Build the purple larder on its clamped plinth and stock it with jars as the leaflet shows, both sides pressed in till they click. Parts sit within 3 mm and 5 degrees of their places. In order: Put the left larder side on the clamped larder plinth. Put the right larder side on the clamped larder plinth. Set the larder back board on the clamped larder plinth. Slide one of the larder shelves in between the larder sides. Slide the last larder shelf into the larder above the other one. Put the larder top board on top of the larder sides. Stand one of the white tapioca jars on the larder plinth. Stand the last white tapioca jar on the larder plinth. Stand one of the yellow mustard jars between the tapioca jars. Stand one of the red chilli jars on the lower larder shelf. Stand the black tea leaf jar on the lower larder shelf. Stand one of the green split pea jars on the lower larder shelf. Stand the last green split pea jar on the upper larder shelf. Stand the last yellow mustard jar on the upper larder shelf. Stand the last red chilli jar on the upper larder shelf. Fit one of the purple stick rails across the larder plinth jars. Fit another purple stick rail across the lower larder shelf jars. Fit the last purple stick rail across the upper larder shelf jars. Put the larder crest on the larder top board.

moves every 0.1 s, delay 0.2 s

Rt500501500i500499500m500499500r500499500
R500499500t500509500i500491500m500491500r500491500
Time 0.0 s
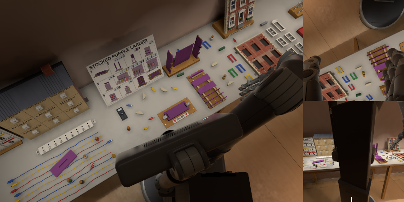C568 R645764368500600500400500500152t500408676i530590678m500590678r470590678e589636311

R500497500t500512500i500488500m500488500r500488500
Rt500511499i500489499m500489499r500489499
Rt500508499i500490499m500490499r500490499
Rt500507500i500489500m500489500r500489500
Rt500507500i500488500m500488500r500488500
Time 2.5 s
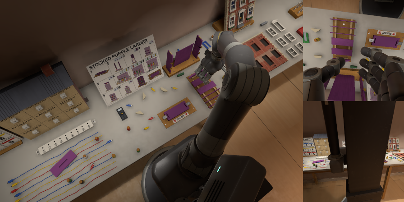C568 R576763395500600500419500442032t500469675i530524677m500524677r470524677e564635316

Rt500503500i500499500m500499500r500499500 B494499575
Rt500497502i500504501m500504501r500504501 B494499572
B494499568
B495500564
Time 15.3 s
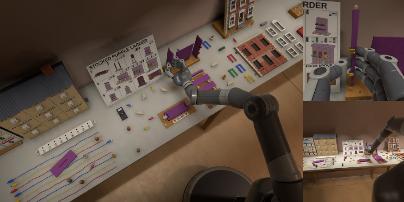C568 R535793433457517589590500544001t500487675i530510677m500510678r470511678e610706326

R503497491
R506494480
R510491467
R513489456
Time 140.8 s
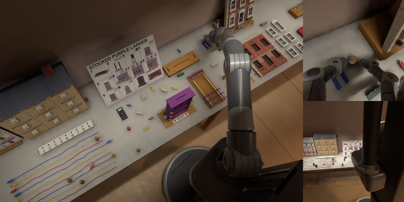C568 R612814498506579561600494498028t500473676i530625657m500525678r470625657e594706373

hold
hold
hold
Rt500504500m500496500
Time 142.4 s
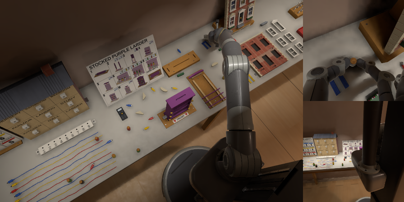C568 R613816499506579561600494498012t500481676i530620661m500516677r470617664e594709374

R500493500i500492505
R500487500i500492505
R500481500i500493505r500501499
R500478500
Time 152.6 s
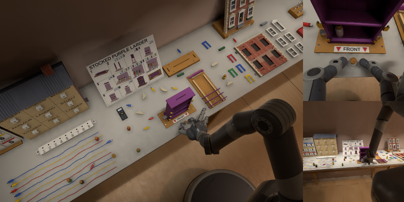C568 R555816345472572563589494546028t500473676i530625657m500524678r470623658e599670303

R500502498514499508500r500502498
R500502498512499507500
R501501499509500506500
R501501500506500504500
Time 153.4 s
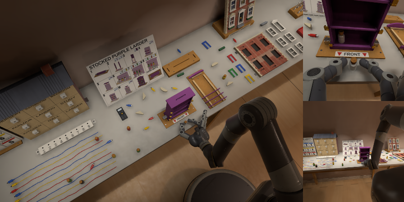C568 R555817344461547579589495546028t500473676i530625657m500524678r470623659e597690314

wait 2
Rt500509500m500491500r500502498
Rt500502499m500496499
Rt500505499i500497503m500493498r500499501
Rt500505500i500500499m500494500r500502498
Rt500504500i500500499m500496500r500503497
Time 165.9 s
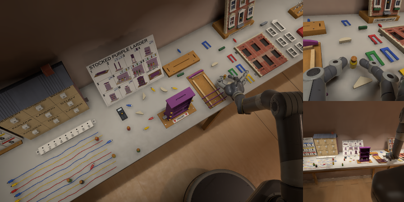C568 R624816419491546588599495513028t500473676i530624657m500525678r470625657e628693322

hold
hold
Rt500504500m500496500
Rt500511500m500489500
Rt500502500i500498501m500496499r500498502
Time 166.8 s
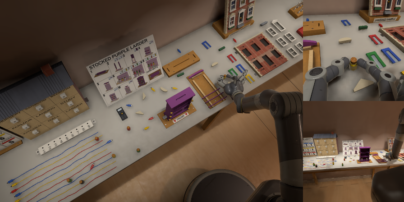C568 R624817420491546588599495513017t500478676i530624657m500519678r470623658e628693322

Rt500501500i500499501m500498499
Rt500502498i500494505m500494497r500494505
Ri500493506r500493506
Rt500505499i500492506m500493498r500493506
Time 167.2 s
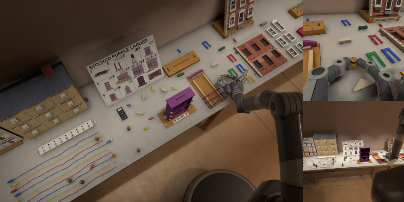C568 R624817420491546588599495513012t500481676i530624657m500517678r470625657e628693322

Rt500505499i500492506r500492506
R500499500i500492506r500492506
R500494500i500493505r500492506
R500487500i500493505r500492505
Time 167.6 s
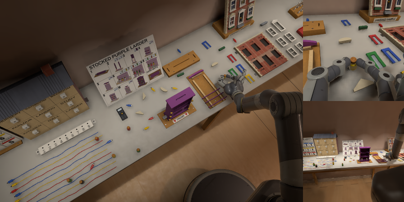C568 R624817420491546588599495513011t500481676i530615664m500516678r470616664e628693322

R500481500i500494504r500495503
R500479500
R500480501r500498501
R500486500
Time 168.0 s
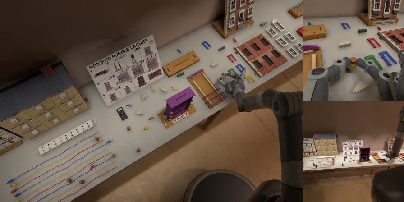C568 R624810420491546588599495513011t500482676i530607670m500516678r470607670e628688321

R500493500
hold
hold
R496499493500499500500
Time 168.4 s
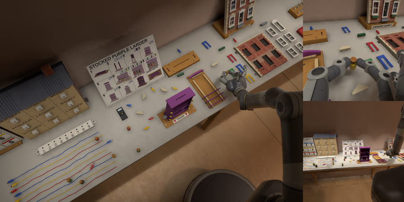C568 R624805420491546588599495513011t500482676i530606671m500516678r470606671e629683318

R490497484
R481496472500498500500e489488493
R474496463500497500500e486486491
R470495457500496500500e487485490
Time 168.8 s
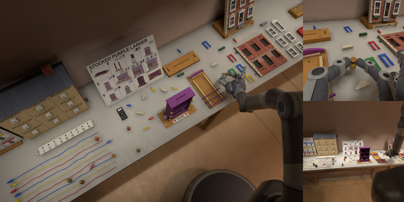C568 R621805415490546588599495514011t500482676i530606671m500516678r470606671e628681318

R469495454500496500500e487485490
R468495452500496500500e487486490
R467495452500496500500e486488490
R467494453500496500500e485490490
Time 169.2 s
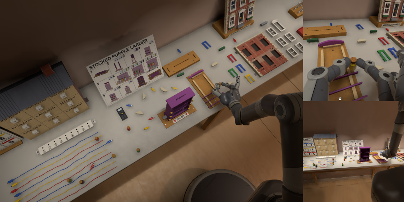C568 R605802393484547587598495521011t500482676i530606671m500516678r470606671e620673312

R467495453500495500500e485492491
R465497455500495501500e483495493
R464499459500496501500
R461503463500495500500
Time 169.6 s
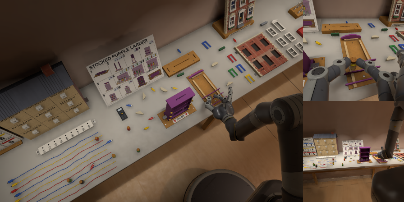C568 R590800373478547586596495527011t500482676i530606671m500516678r470606671e613669308

R459507467500494500500
R456511473500493500500
R454514478500492500500
R455516483500492501500
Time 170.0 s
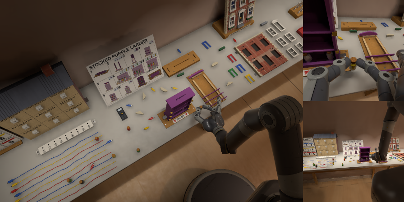C568 R572802358471547583593495535011t500482676i530606671m500516678r470606671e603672307

R459515488500493501500
R469512491500494500500
R481508494500496500500
R491503497
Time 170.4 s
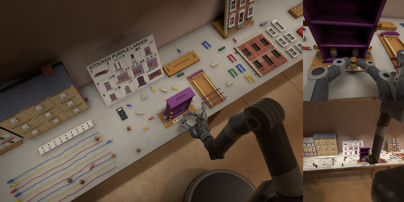C568 R555808353463547580590495544011t500482676i530606671m500516678r470606671e596678308

hold
R500500500
hold
hold
hold
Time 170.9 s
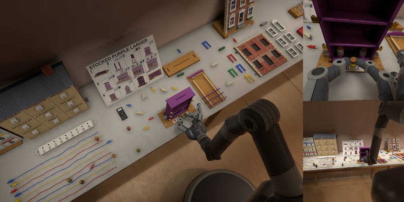C568 R551810352461547579589495546011t500482676i530606671m500516678r470606671e593681308

R496499505
R493500511
R491500515
R490501515
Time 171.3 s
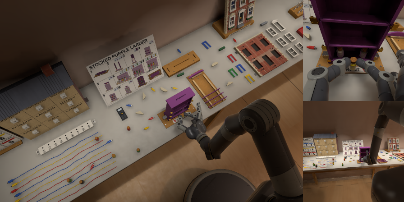C568 R550810353461547579589496546011t500482676i530606671m500516678r470606671e593681308

R492501511
R495502507
hold
R500500501
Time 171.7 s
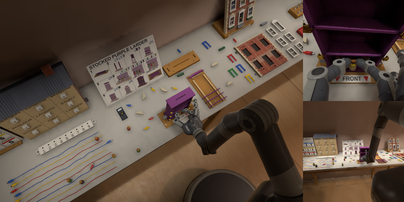C568 R547810359461547579589496546011t500482676i530606671m500516678r470606671e593681308

hold
hold
R500500500t500503499m500495499
R500501500t500501500m500498500
R500501499t500499500m500501500
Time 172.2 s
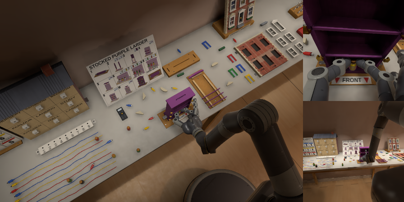C568 R546811360461547579589496546011t500482676i530606671m500516678r470606671e593681308

R501500499t500498500m500502500
R502500498t500496500m500503500
R503500496m500503500
R504500492i500504497r500504497
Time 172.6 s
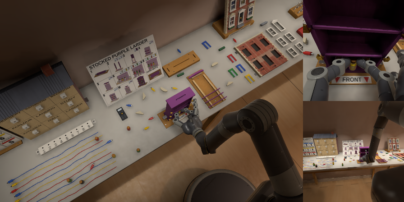C568 R546811359461547579589496546014t500480676i530606671m500518679r470606671e593682308

R506500489i500511492r500511493
R507500489i500514490r500513491
R506500491i500512491r500512492
R503500495i500509493r500509493
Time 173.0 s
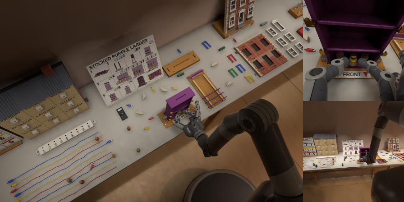C568 R549811356461547579589495546020t500477676i530612666m500520679r470612667e593682308

Rr500506495
Ri500504497r500503497
Rr500503497
Rt500505500m500494500r500503497
Rt500506500
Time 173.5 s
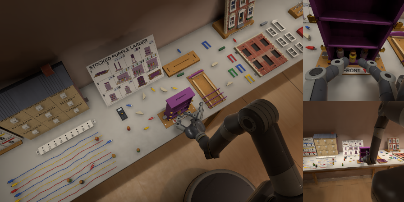C568 R550811354461547579589496546020t500477676i530624657m500520679r470621660e593682308

Rm500493499
Rt500502499
Rt500505498i500497502m500492497r500501499
R499504501503499499500t500502499i500499500m500497499r500504497
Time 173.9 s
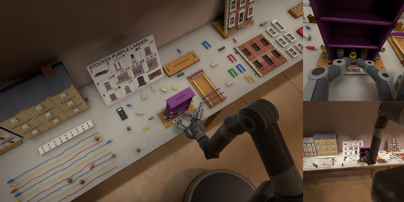C568 R550811354461547579589496546009t500482676i530625657m500514678r470621660e593682308

R498508503507498499500t500504499i500497502m500495498r500501499
R498511504509498499500i500493505r500498501
R498510505509498499500t500500501i500502498m500503501r500503497
R496506506i500504497e493516502
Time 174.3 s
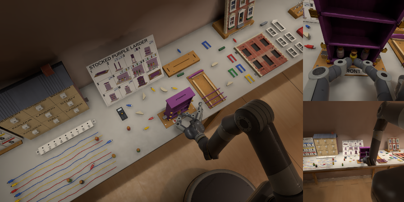C568 R549813355460542582588491548001t500485675i530622659m500509676r470622659e592686310

R494502509i500505497e496505499
R493500509i500503498m500502501e498502499
R495500508500500500500e498500499
R497500505e498500499
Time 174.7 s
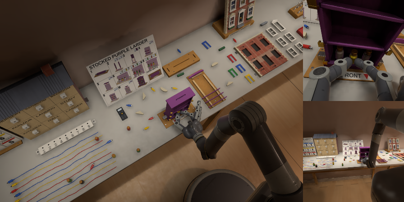C568 R547815358459537584587488548004t500485676i530625657m500512678r470624657e589693311

R499500501
R504500495
R508499489
R510498484
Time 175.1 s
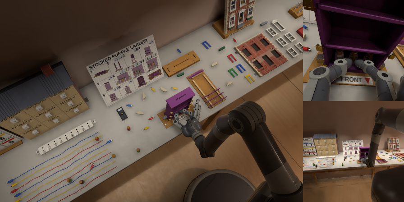C568 R546815359459537583587487548005t500485676i530625657m500513678r470625657e588693311

R511498480
R510499482
R508499488
R504500494
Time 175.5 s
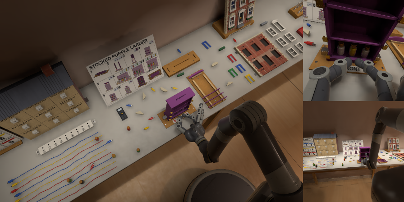C568 R551815352459537583587487548005t500485676i530625657m500513678r470625657e589692312

hold
hold
hold
hold
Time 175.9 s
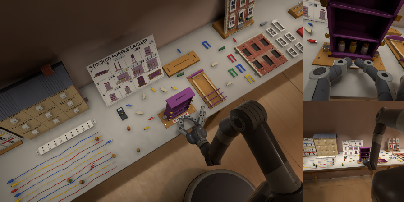C568 R552815349459537583587488548005t500485676i530625657m500513678r470625657e590693312

hold
R501500500
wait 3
R493497494500499500500t500492500m500509500
R485494488499498500500t500489500m500512500
R474489479497496499500
R465485472496495499500
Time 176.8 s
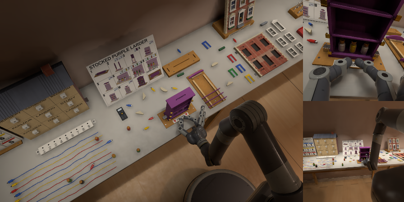C568 R551814348458537583586488549007t500484676i530625657m500514678r470625657e590693312

R460483467496494498500
R457483465496494498500
R456482465495494499500t500499500
R455482465495493499500
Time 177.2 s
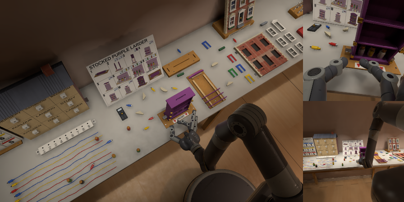C568 R534807335453542577582489557027t500474676i530625657m500525678r470625657e582682302

R454484469495493498500
R453487474496493498500
R451491480497491499500
R449495486497488500500
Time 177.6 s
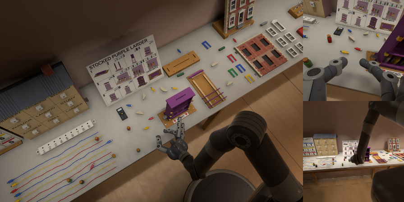C568 R516801322447548570577491564028t500474676i530625657m500525678r470625657e578675294

R448499493498485501500
R446503499500483502500
R444506504500483502500
R443507506499483501500
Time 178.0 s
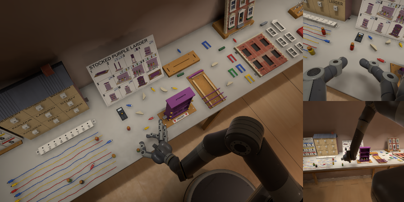C568 R493799315436550559565493576028t500473676i530625657m500525678r470625657e575674290

R443507507499483501500
R444508508500483502500
R447508508500484502500
R453507508500486502500
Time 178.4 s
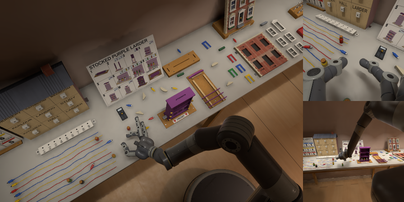C568 R467802317423549541544494590028t500473676i530625657m500525678r470625657e571683294

R466505507500489501500
R479503505500493501500
R491501503500496501500
hold
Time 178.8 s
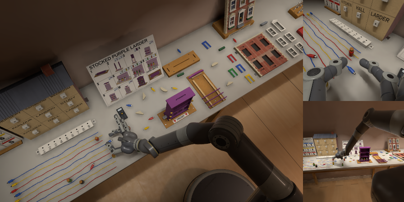C568 R446805319415547524525495597028t500473676i530625657m500525678r470625657e569697299

hold
hold
hold
R496504501
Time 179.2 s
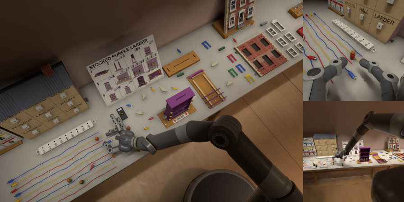C568 R443805320414547521521495598028t500473676i530625657m500525678r470625657e569700300

R490509502
R484514503
R481516504
R482515504
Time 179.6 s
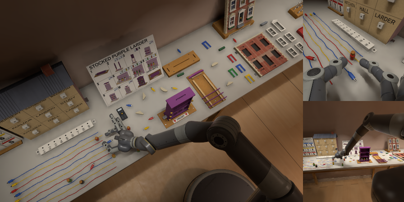C568 R441807321414547521522495598028t500473676i530625657m500525678r470625657e568702300

R483513504
R485510503
R488508503
R489506503
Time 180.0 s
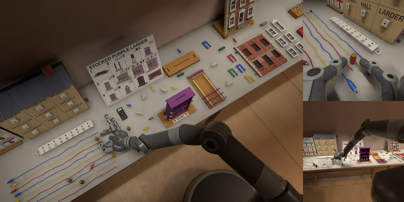C568 R432814323414547521521495598028t500473676i530625657m500525678r470625657e563715298

R491505502
R495502501
R499501500
hold
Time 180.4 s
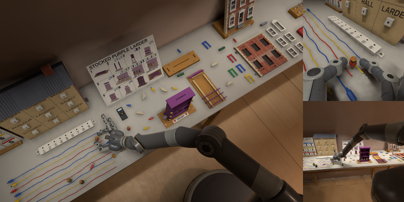C568 R428816324414547521521495598028t500473676i530625657m500525678r470625657e561719296

hold
hold
hold
R500499500
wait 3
Rt500509500m500492500
Rt500502499i500499501m500498499r500499501
Rt500504499i500496503m500494498r500495505
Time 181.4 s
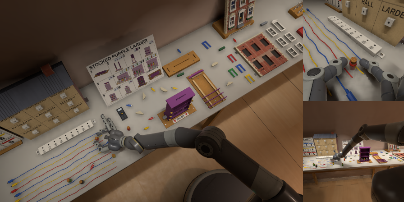C568 R428817324414547521522495598028t500473676i530625657m500525678r470625657e561720296

Rt500505500i500499500m500495500r500500501
Rt500504501i500501499m500497501
Rm500498501r500502498
Rt500504500m500496500
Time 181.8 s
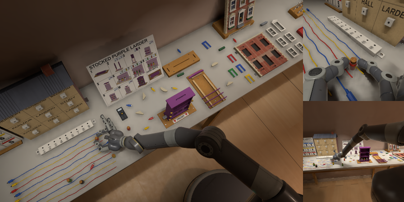C568 R428817324414547521522495598016t500479675i530622659m500518677r470623658e561720296

Rt500503499i500498502m500496499r500500499
Rt500503498i500493506m500494498r500497502
Rt500505498i500493506m500493497r500495504
Ri500492506m500493498r500496503
